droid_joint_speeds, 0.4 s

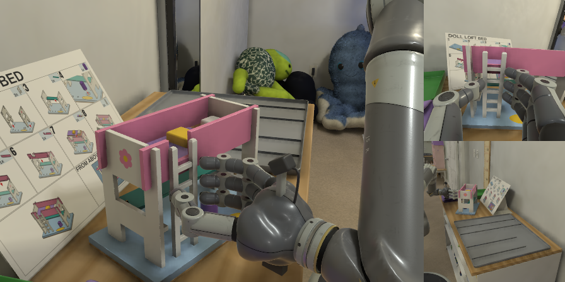R joints -59 68 20 70 -152 140 172, 525 491 133, 86 -51 0, -51 -86 0, 37, tips 0 -31 176, 30 29 178, 0 29 178, -30 29 178. Torso joints 616. Base. Camera 415 999 429, 16 -91 -39, -98 -18 1

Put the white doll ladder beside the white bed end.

[-0.08, 0.02, -0.03, -0.04, 0.03, 0.05, -0.04, 0.76, 0.000, 0.000, 0.000, 0.000, 0.000, 0.000, 0.000, 0.000, 0.000, 0.000, 0.000, 0.000, 0.000, 0.000, 0.000, 0.000]
